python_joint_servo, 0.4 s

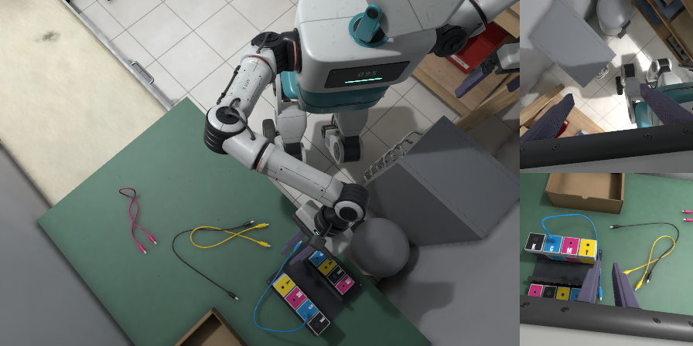R joints 118 28 -107 87 -98 100 108, 572 -254 149, 32 -45 -83, -83 -56 -1, 23. L joints 23 132 20 123 -31 99 -142, 226 297 245, 0 0 -100, 0 -100 0, 128. Torso joints 232. Base. Camera 582 -334 1038, -25 3 -97, 12 99 0
right.servo_j([2.057, 0.496, -1.865, 1.521, -1.705, 1.740, 1.893])
right.gripper.move(0.023)
left.servo_j([0.394, 2.300, 0.349, 2.153, -0.549, 1.729, -2.486])
left.gripper.move(0.128)
torso.move(0.232)
base.move(0.000, 0.000, 0.000)

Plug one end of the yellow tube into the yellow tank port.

right.servo_j([1.979, 0.749, -1.737, 1.431, -1.380, 1.758, 1.957])
